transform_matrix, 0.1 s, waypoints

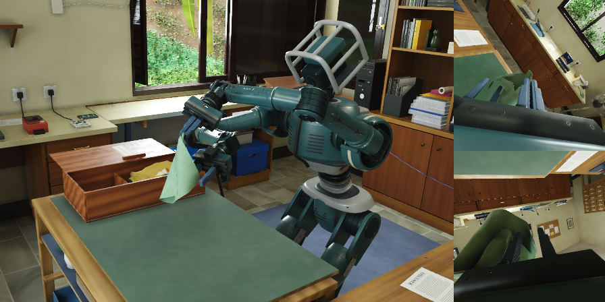R 603 62 266, 85 45 -26, -47 88 0, 33. L 610 7 392, 82 37 -43, 55 -72 43, 2. Base. Camera 1230 1089 764, -55 -77 -32, -82 57 3
right matrix: -0.232 -0.467 0.853 0.603 -0.128 0.884 0.450 0.062 -0.964 -0.004 -0.265 0.266; gripper: 0.033
left matrix: 0.151 0.545 0.825 0.610 0.594 -0.717 0.365 0.007 0.790 0.435 -0.432 0.392; gripper: 0.002
base: 0.000 0.000 0.000

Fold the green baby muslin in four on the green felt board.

right matrix: -0.228 -0.459 0.859 0.603 -0.124 0.888 0.442 0.062 -0.966 -0.005 -0.260 0.266; gripper: 0.025
left matrix: 0.147 0.552 0.821 0.610 0.605 -0.707 0.367 0.007 0.783 0.442 -0.438 0.392
